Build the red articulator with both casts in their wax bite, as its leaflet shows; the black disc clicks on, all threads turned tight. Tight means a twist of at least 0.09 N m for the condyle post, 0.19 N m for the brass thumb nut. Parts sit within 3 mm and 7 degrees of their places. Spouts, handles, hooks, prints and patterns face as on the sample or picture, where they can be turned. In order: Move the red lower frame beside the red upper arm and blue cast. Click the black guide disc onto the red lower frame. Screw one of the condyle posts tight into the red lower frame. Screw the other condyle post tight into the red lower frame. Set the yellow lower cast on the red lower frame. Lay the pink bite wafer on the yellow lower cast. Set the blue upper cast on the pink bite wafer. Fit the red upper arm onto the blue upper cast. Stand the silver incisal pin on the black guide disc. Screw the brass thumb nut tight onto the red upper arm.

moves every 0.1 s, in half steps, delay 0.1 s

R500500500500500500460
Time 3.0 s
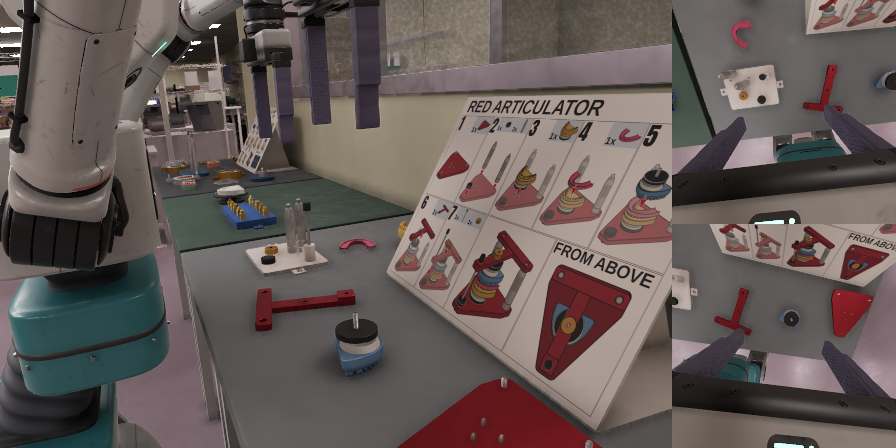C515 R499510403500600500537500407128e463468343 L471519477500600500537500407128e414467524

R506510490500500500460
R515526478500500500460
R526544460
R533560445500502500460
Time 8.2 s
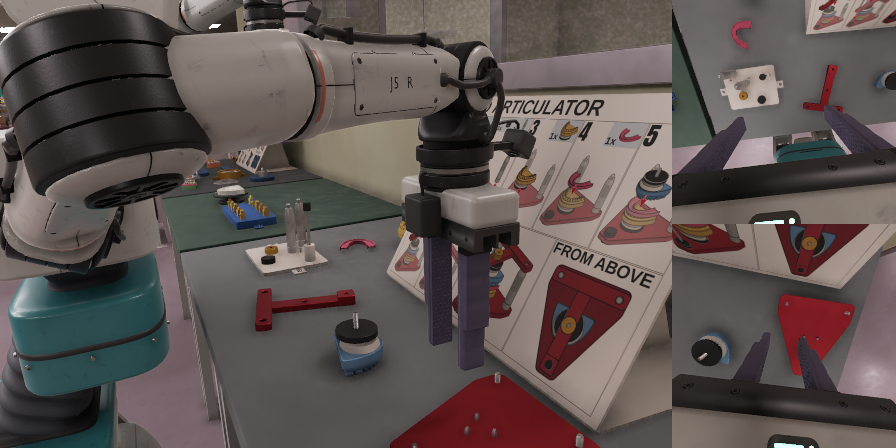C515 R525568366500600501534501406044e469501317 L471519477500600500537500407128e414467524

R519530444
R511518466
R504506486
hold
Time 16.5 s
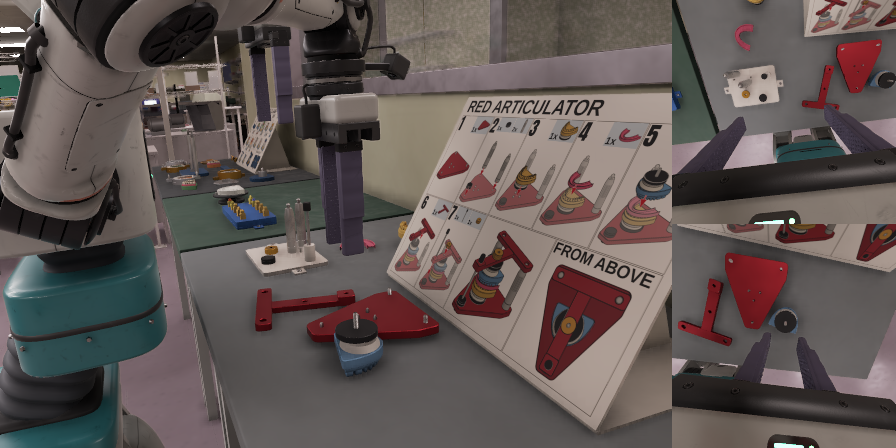C515 R498544396500600500535500406043e471482326 L471510477500600500537500407128e414461524

R500460500e500460500 L500460500e500460500
R500462500e500460500 L500462500e500460500
R500462500e500460500 L500462500e500460500
R498460501e500460500 L500460500e500460500
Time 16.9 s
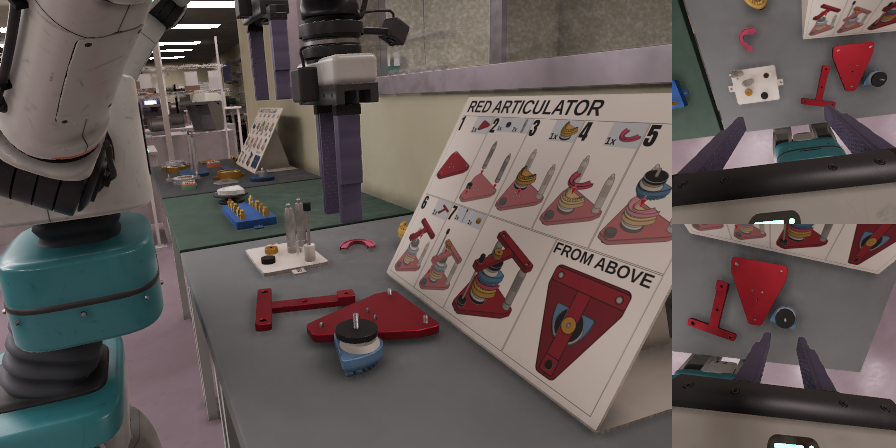C515 R498535396500600500535500406043e471473326 L471500477500600500537500407128e414451524

R498462501e500462500 L500464500e501460502
R500474500e503464498 L500474500e500462504
R500488500 L500488500
R500498500
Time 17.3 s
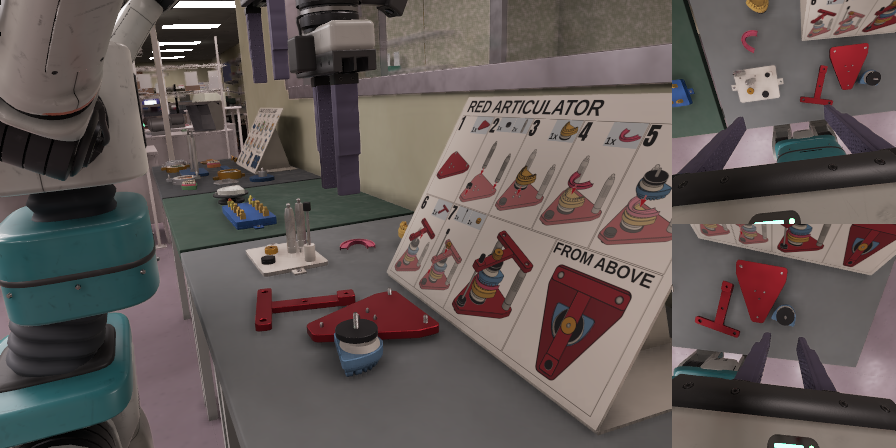C515 R497528396500600500535500406043e471465326 L471493477500600500537500407128e414443524

hold
L500498500
hold
hold
B492500501
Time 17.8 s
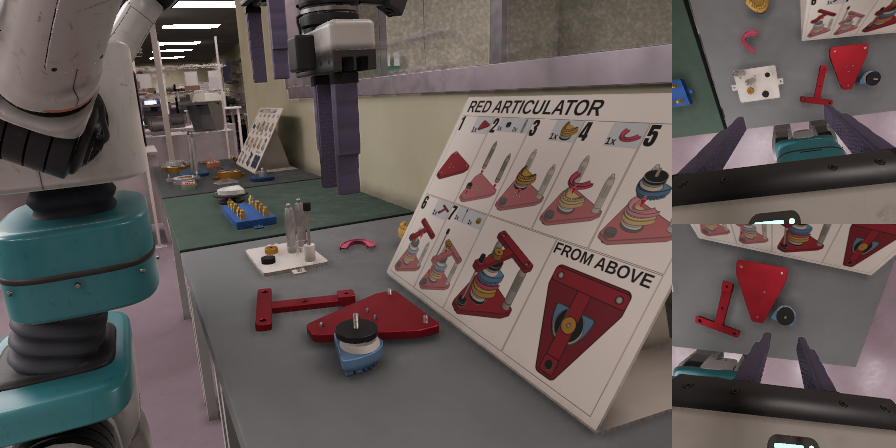C515 R497528396500600500535500406043e471464326 L471494477500600500537500407128e414442524

B477500504
B462500507
B453500508
B450500508
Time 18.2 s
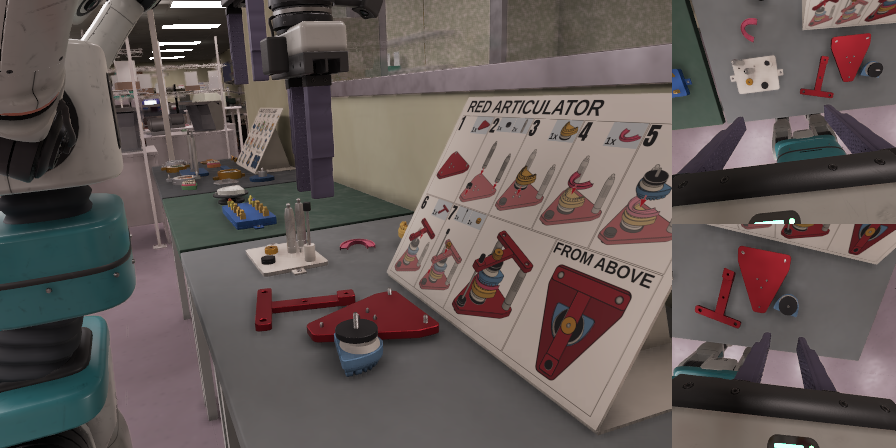C515 R487528393500600500536500407043e464464324 L459494474500600500539500408128e405442521

B456499508
B468499506
B484500503
B497500496
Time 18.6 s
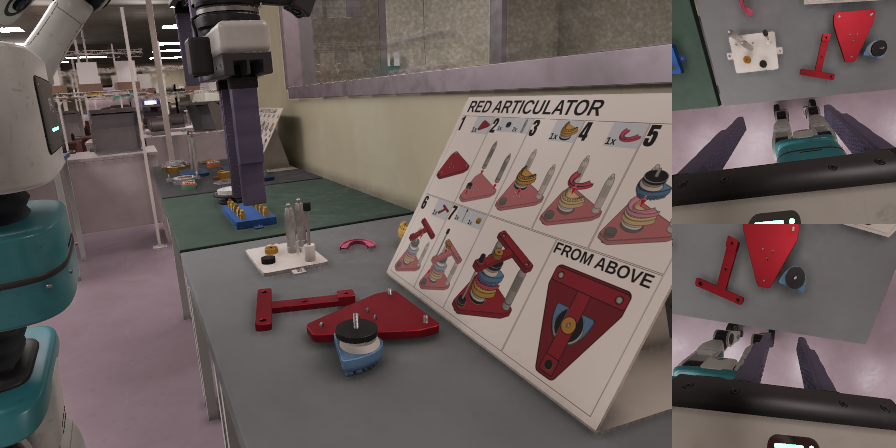C515 R471527388500600500538500407043e449464318 L442493468501600500540500409128e385442514

B504500484
B506500469
R500500496 B507500455
B507500444
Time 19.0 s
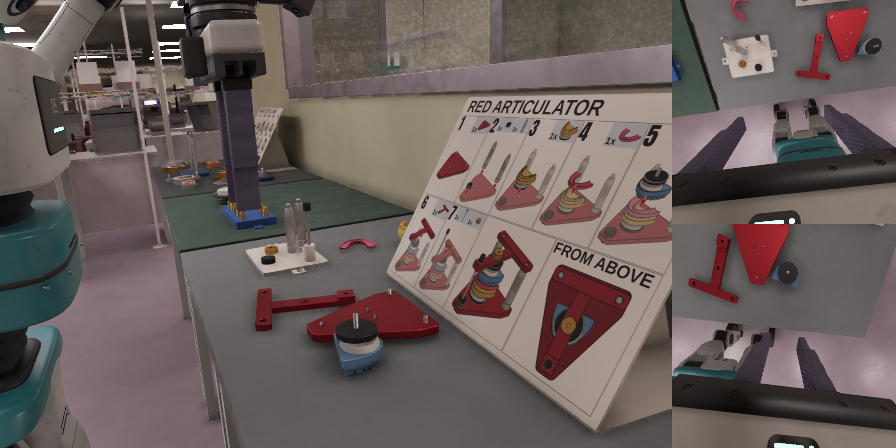C515 R471528382500600500532500405043e444464314 L447494464500600500534500406128e390442513

L501500497 B508500437
B509499431
R499500498 B509499428
L502500499 B509499429
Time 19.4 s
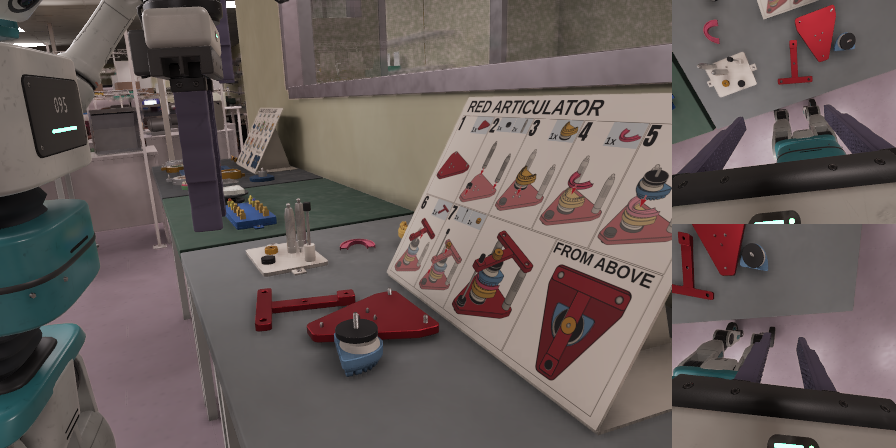C515 R466528363500600500512500401043e427464302 L458494448500600500515500401128e411442508

B509499434
B508500440
R501500502 B506500450
B505500462
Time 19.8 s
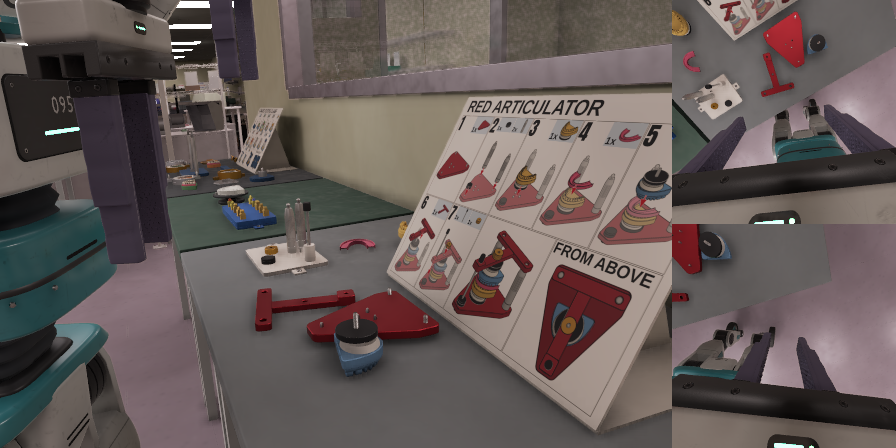C515 R457528345500600500492500400043e406465293 L467494430500600500495500400128e433442498

B503500475
R501500502 L499500503 B501500489
R502500503
hold
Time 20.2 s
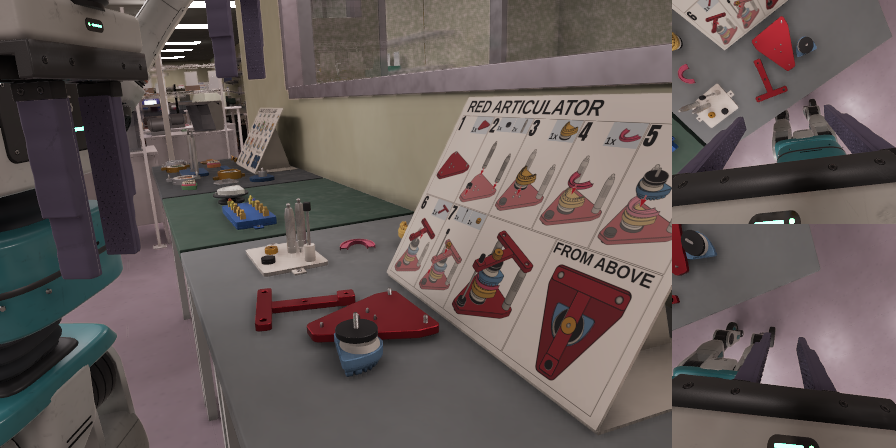C515 R453528340500600500486500401043e397464291 L468494424500600500489500401128e441442492

hold
hold
hold
hold
L497516515500500500460
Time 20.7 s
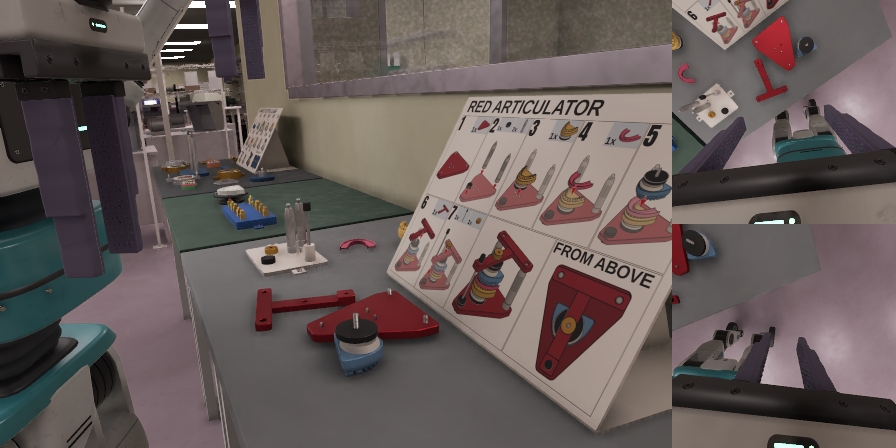C515 R453528340500600500486500401043e397464291 L468494425500600500489500401128e440442493

L495534532500498500460
L494554551500492500460
L490568565500488500500
L489574570500488500500e486528574
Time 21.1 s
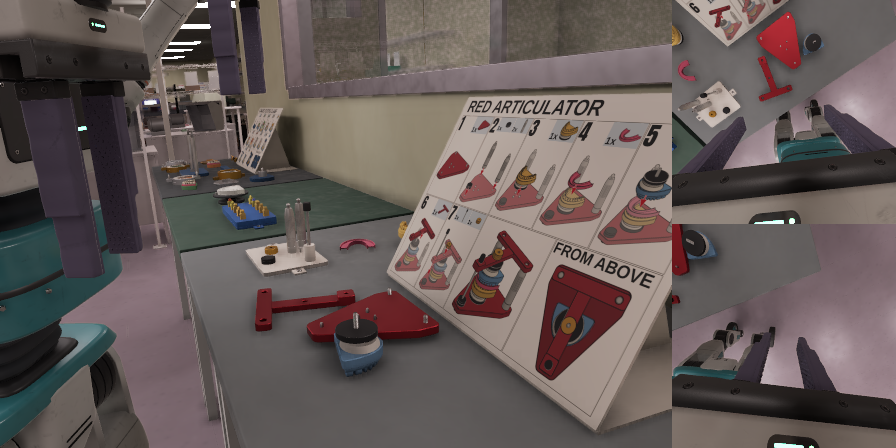C515 R453528340500600500486500401043e397464291 L467501431500600500492500400128e440445501

L488576573501488502460e483530572
L489576575501486502460e482536570
L491576574500486500475
L490576572502486499500
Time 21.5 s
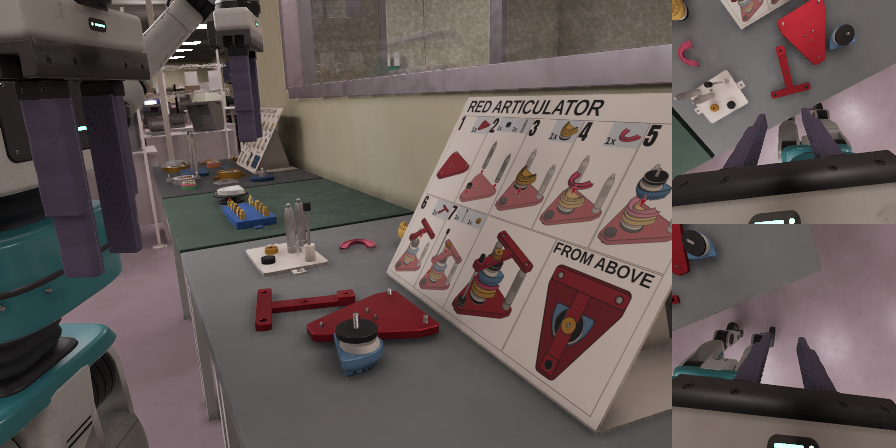C515 R453528340500600500486500401043e397464291 L465518447500600500502500400048e437452517

L488578573502486499500
L488578573500486500500
L491576574501486502500
L490576572501486502500
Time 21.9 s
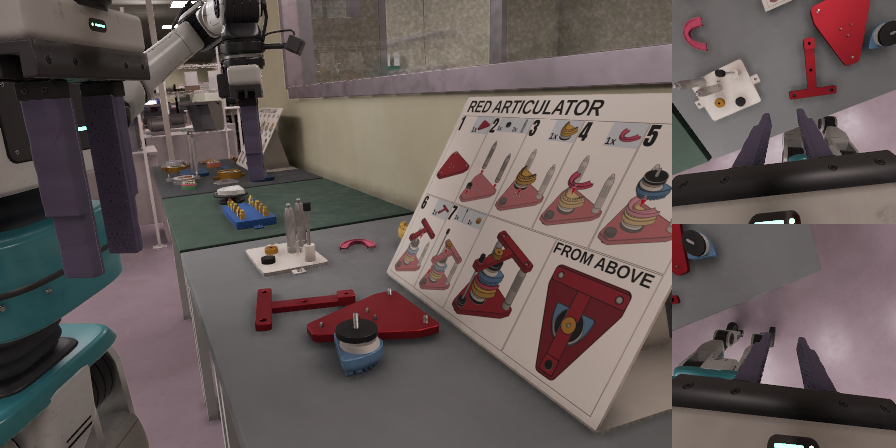C515 R453528340500600500486500401043e397464291 L463535463501600499513499401042e432464532

L490576572502486499500e463582557
L490578572502486499500e459598555
L490578572501486502500e451596548
L491578569503488501500e445582537
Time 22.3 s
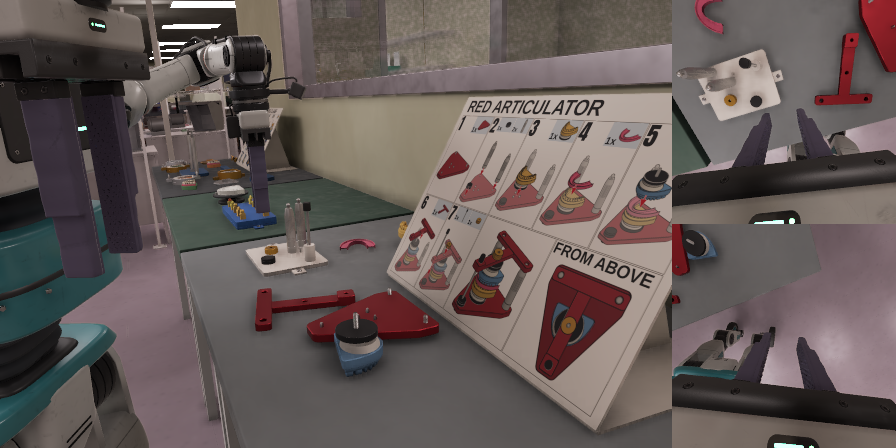C515 R453528340500600500486500401043e397464291 L461552479500600499523499403042e424483545

L491574562502488499500
L493562545502492499500
L496546530502496499500
L499524514
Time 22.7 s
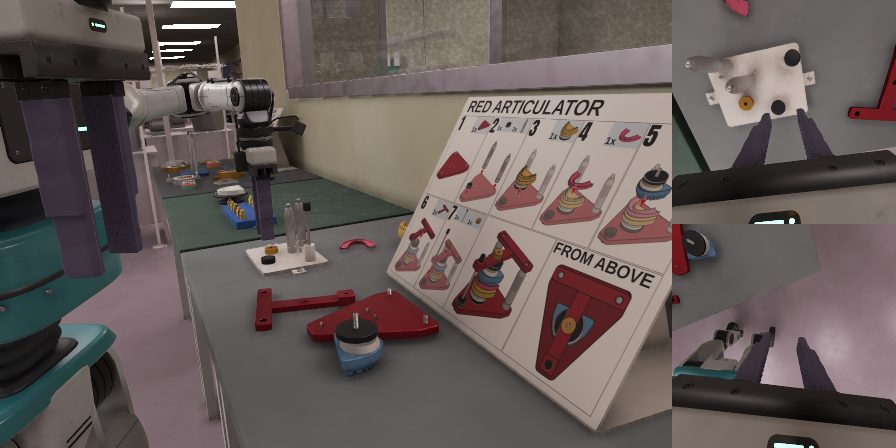C515 R453528340500600500486500401043e397464291 L459568493500600499532500405042e413498552

L500508504
L500500500
hold
hold
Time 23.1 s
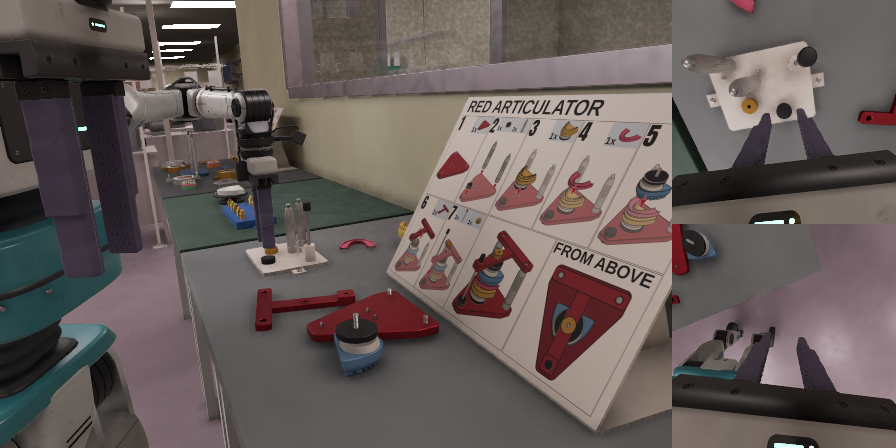C515 R453528340500600500486500401043e397464291 L459572494500600500532500405042e411500552

hold
L500520500
L500540500
L500542500
L502534499
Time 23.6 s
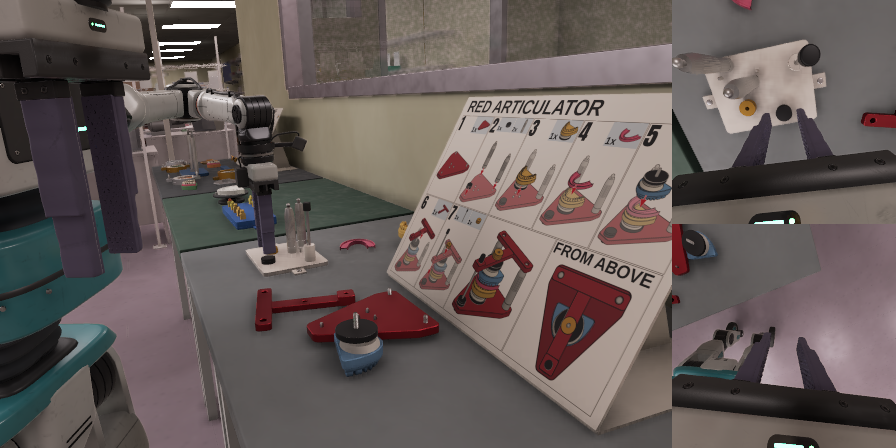C515 R453528340500600500486500401043e397464291 L459576494500600500532500405042e412500552

L500520500
hold
L500500500
L502500499500500500477
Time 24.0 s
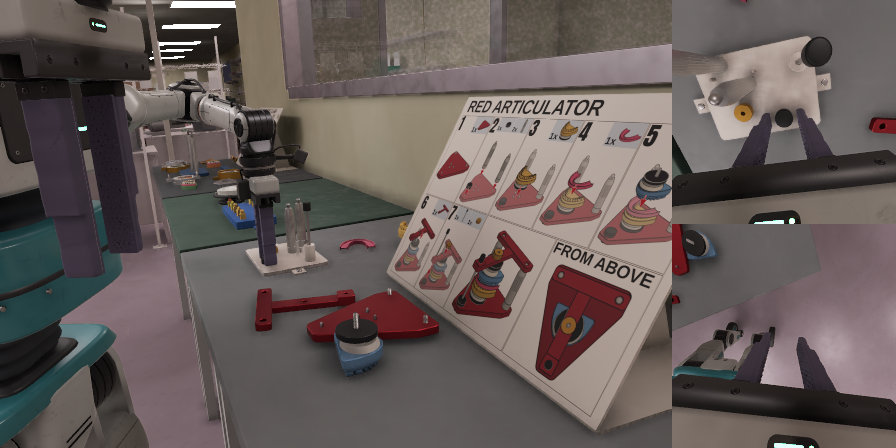C515 R453528340500600500486500401043e397464291 L459581494500600500532500405042e413500552

hold
L500500500
hold
hold
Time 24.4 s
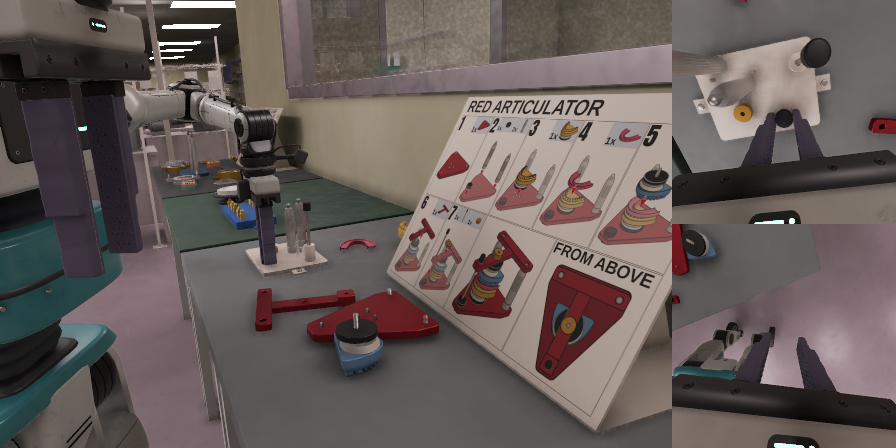C515 R453528340500600500486500401043e397464291 L459581494500600500532500405028e413500552

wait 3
L503484489
L510470474500498500500
L521468447500490500500e561474482
L531472423500480500500
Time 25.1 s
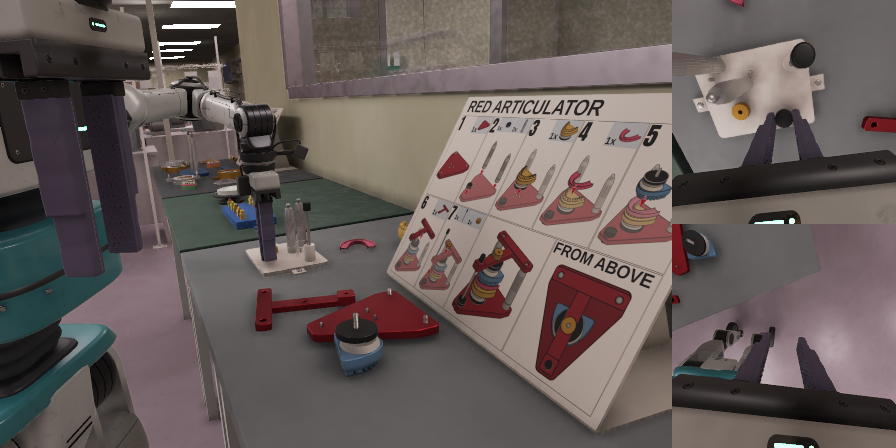C515 R453528340500600500486500401043e397464291 L460577492500600500533500405027e416498551

L534476408498474501500
L537478402497470499500
L537480402499468498500
L538482403499466498500e585464423
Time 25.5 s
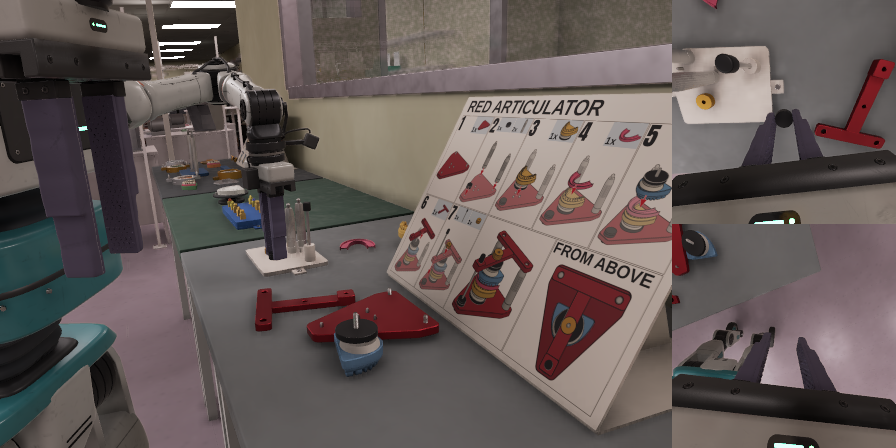C515 R453528340500600500486500401043e397464291 L467572473500600501550501413027e437490540

L538482403497466499500e575466417
L538482403497468499500
L537484402497468499500
L537484402499468498500
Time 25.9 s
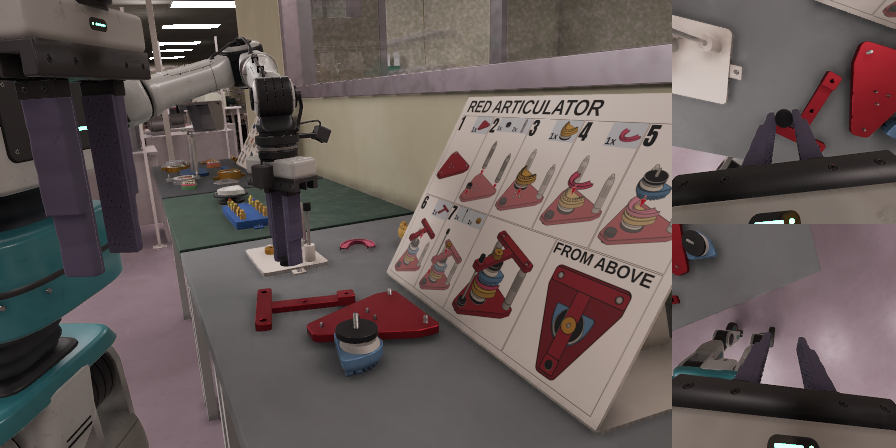C515 R453528340500600500486500401043e397464291 L475568451500600500570500428027e455483521

L538486403500468500500
L538490403499468498500e537488406
L537496406499470498500e529492408
L534504413499472498500e523502414
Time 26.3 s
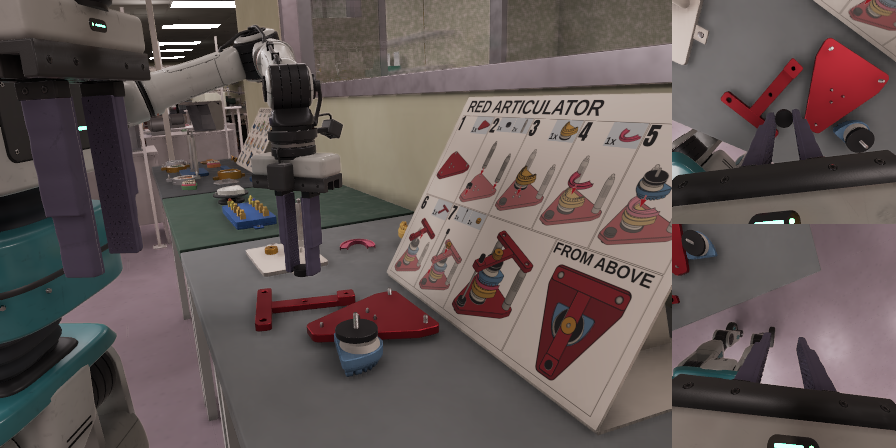C515 R453528340500600500486500401043e397464291 L483565429499600501585501448027e465481500

L525518434497480499500
L517526461497490499500
L507518484
L503506496499500498500
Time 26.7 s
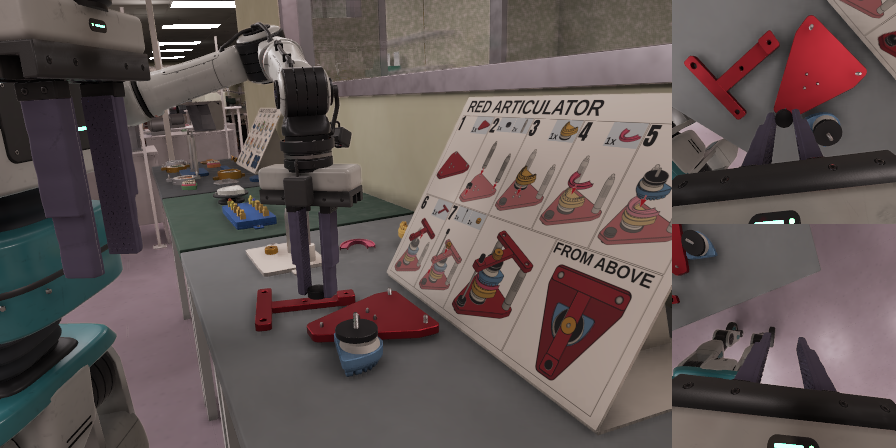C515 R453528340500600500486500401043e397464291 L488568414499600500592501462027e469483484

hold
hold
hold
L499516503
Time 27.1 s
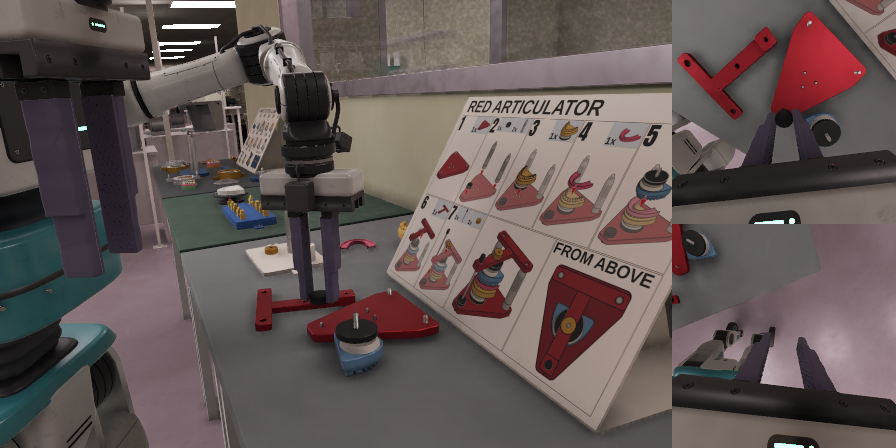C515 R453528340500600500486500401043e397464291 L488569414500600500592500462027e469483484

L499530503
L499538503
L499536503
L500528500
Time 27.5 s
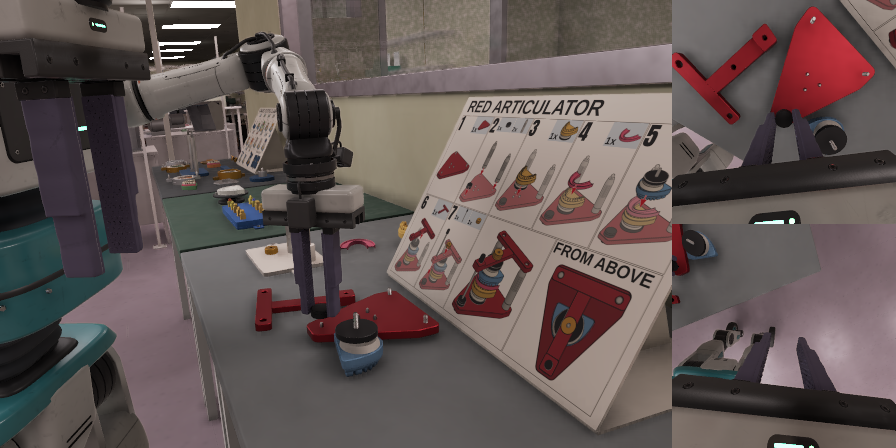C515 R453528340500600500486500401043e397464291 L488575414500600500592500462027e470486484

L500520500
L500520500
L500522500
L500534500
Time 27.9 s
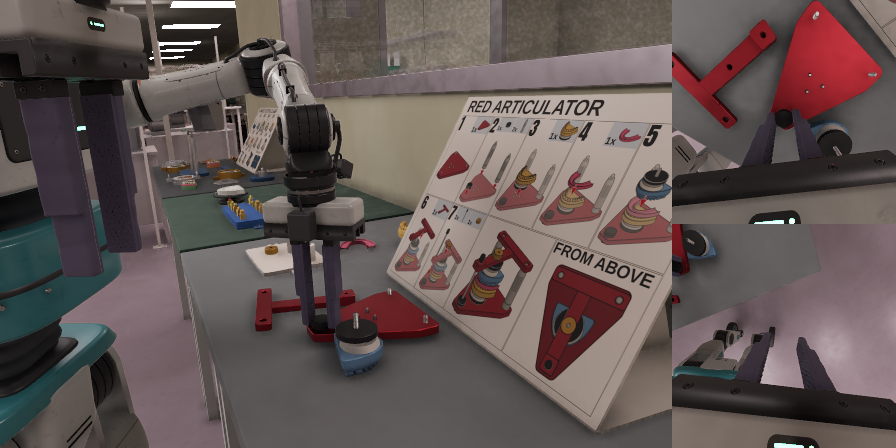C515 R453527340500600500486500401043e397464291 L488578414500600500592500462027e470488484

L500542500e503516494
L499544503e503516494
L499540503
L501526502
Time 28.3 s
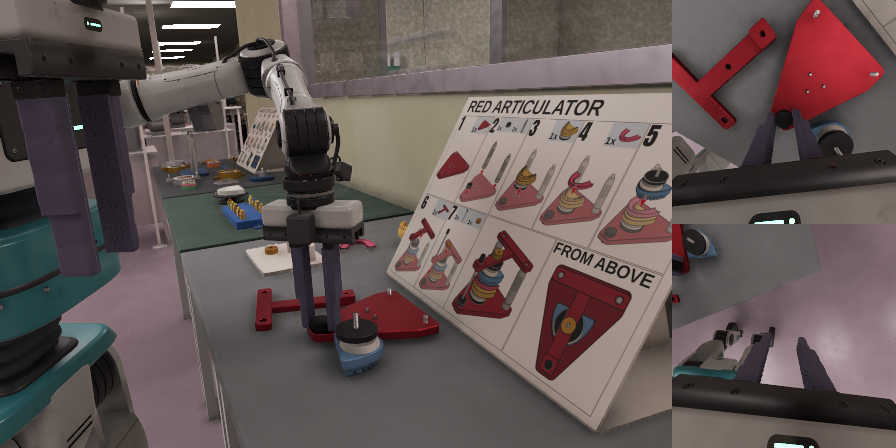C515 R453528340500600500486500401043e397464291 L488579414501600500592499462028e470489483

L501512502
L501498502
L501488502
L501484502
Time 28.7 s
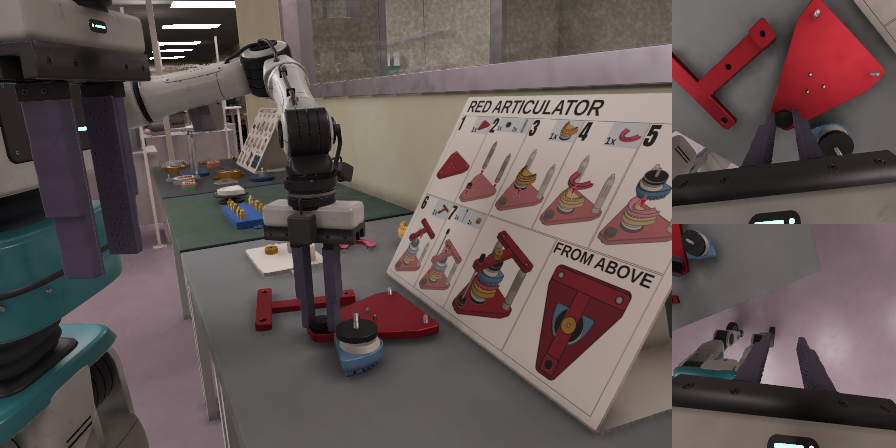C515 R454528340500600500486500401043e397464291 L488579414500600500592500462028e470489483

hold
hold
hold
L502502499
L500506500501500497510
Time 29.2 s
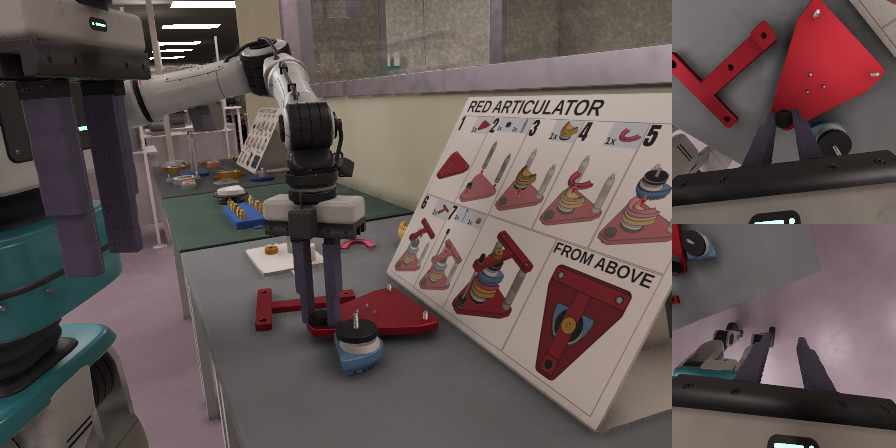C515 R454528340500600500486500401043e397464291 L488578414499600500592501462028e470488484

L500506500502500499507
hold
hold
L500498500
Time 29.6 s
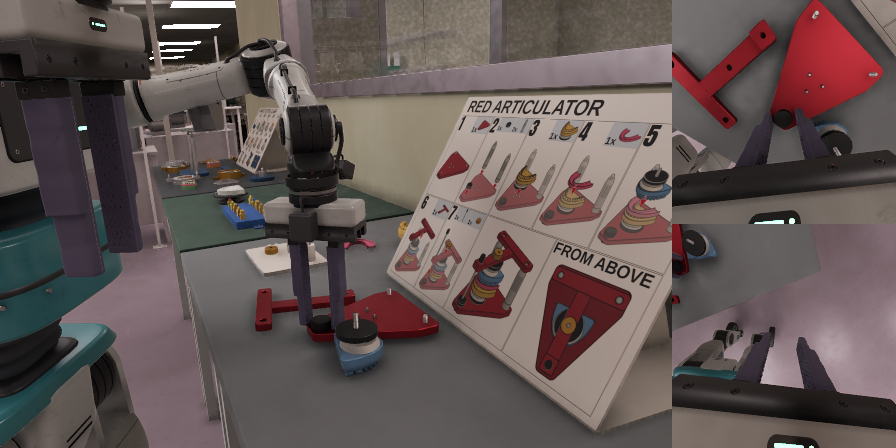C515 R453528340500600500486500401043e397464291 L488578414499600500592501462038e470489483

L500488500
L500480500
L500484500
hold
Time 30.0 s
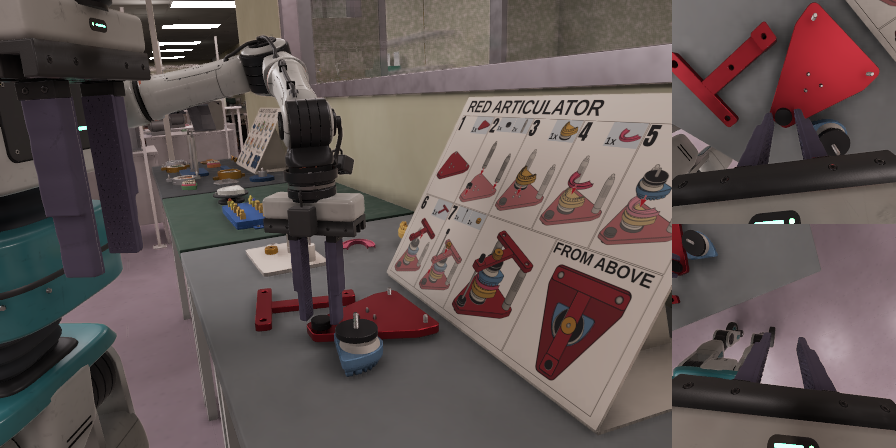C515 R453528340500600500486500401043e397464291 L488576414500600500592500462035e470487484

hold
L498502501500500500473
hold
hold
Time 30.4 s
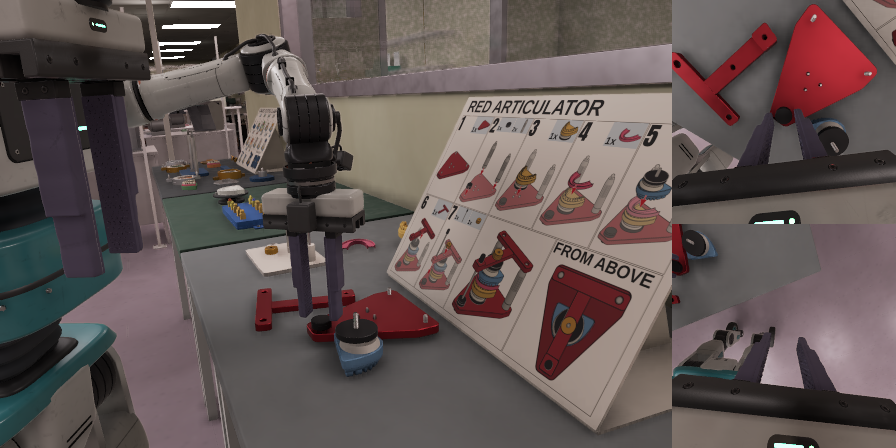C515 R453528340500600500486500401043e397464291 L488575414500600500592500462035e470487484

hold
hold
hold
L500502500
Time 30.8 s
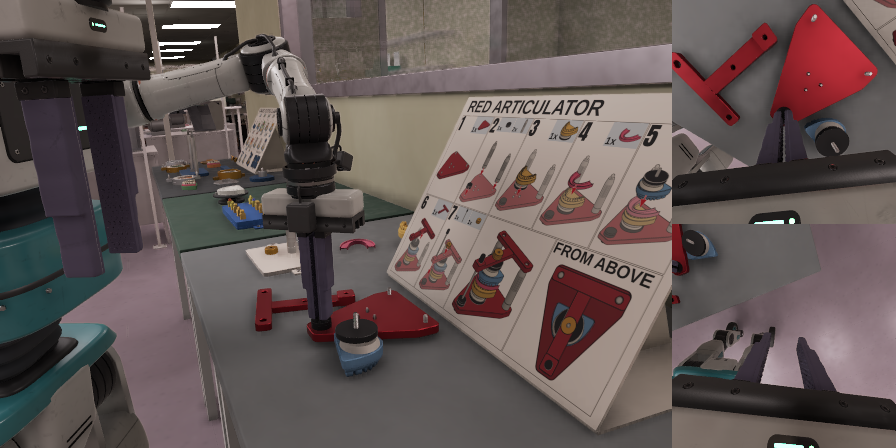C515 R453528340500600500486500401043e397464291 L488575414500600500592500462005e470487484

L500514500
L500526500
L500532500e503512496
L500544500e503516494
